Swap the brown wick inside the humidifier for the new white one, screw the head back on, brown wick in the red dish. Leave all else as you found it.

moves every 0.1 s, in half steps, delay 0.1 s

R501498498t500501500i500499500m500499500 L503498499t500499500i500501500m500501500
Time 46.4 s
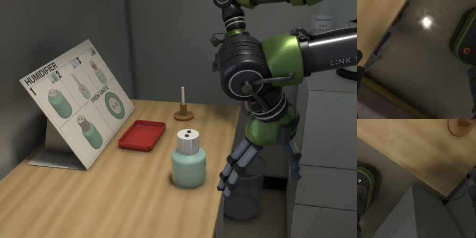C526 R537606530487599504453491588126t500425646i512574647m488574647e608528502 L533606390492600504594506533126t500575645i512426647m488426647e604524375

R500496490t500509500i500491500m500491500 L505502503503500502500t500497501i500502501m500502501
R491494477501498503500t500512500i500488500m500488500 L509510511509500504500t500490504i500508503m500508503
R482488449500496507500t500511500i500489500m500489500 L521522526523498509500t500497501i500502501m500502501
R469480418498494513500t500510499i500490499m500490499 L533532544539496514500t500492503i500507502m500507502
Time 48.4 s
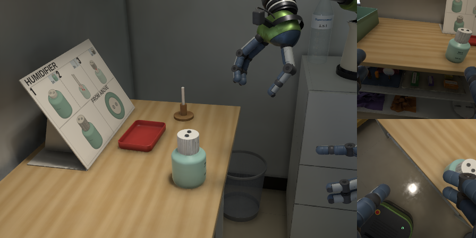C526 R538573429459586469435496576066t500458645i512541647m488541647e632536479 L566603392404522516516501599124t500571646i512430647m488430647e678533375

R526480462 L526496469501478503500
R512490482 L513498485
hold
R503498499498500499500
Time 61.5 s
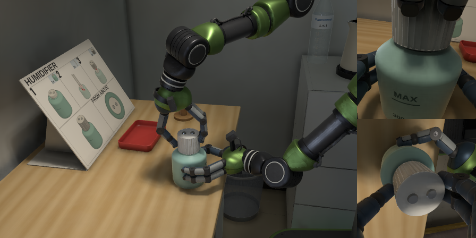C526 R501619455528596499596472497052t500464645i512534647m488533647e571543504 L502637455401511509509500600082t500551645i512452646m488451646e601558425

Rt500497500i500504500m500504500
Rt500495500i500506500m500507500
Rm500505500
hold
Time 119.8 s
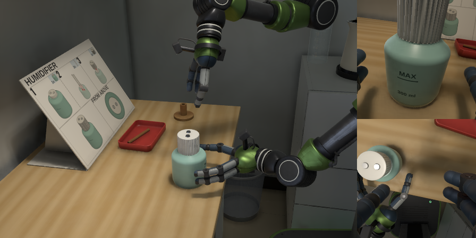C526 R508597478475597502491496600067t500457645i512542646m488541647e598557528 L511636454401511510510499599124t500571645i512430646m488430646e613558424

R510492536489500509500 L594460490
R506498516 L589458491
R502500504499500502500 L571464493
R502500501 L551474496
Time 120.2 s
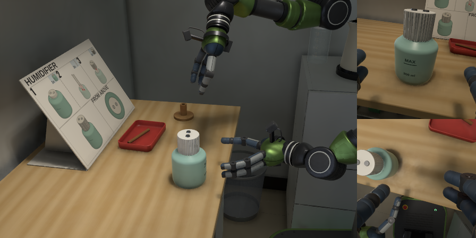C526 R510595486467594492491505599067t500457645i512542646m488541647e608558533 L527630452401511510510500599124t500571645i512430646m488430646e632555420

L528484498
hold
L504496501
hold
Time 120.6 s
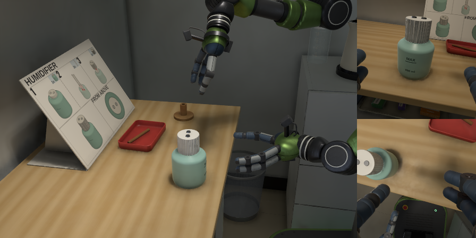C526 R510595486467594492491505599067t500457645i512542646m488541647e608558533 L533626452401511510510499599124t500571645i512430646m488430646e639553418

R502498501
hold
R502498501
hold
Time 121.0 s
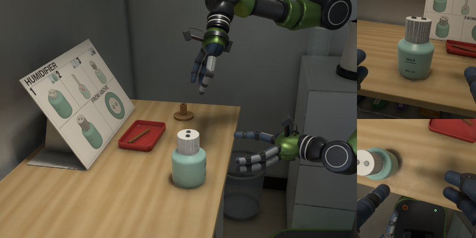C526 R510595486467594492491505599067t500457645i512542646m488541647e608558533 L534626452401511510510499599124t500571645i512430646m488430646e639553418

hold
hold
hold
hold
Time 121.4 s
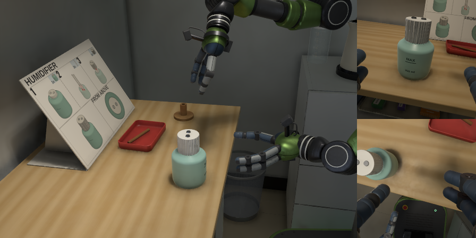C526 R510595486467594492491505599067t500457645i512542646m488541647e608558533 L534626452401511510510499599124t500571645i512430646m488430646e639553418

hold
hold
hold
hold
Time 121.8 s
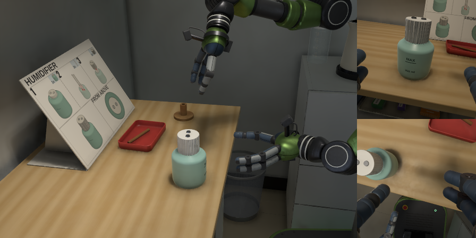C526 R510595486467594492491505599067t500457645i512542646m488541647e608558533 L534626452401511510510499599124t500571645i512430646m488430646e639553418

done
